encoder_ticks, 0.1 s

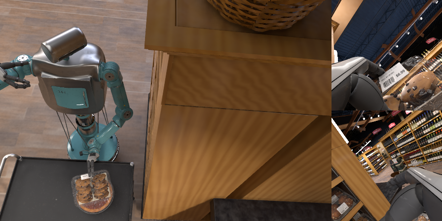R joints 102 29 -21 101 99 -82 96, 314 -65 1677, -28 92 -26, 95 30 3, 96, tips 15 -12 123, 21 106 124, 4 106 125. L joints 19 20 -54 78 -97 -65 123, 545 170 1048, 95 14 -27, -26 -7 -96, 93, tips 15 9 123, 21 -100 126, 4 -97 126. Torso joints 475. Camera 1067 447 2677, -52 8 -85, -2 99 10
3209,2383,1808,3198,3176,1118,3145,96,15,-12,123,21,106,124,4,106,125,2264,2274,1437,2931,939,1314,3446,93,15,9,123,21,-100,126,4,-97,126,475

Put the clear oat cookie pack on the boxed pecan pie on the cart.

3208,2384,1809,3200,3176,1118,3146,96,15,-12,123,21,106,124,4,106,125,2274,2243,1416,2835,903,1279,3518,78,17,-33,125,20,-78,129,4,-82,126,475
